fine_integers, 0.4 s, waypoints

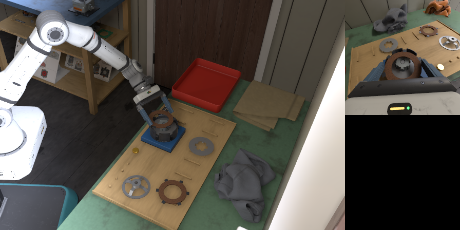R 678 89 110, 56 -58 -59, -73 -69 0, 103. Base. Camera 683 -1056 1188, 3 73 -68, 100 1 5
67768,8892,10988,23192,-9983,11775,10337,0,0,0

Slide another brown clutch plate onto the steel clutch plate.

69213,7368,10656,23188,-9982,11777,9969,41,0,0
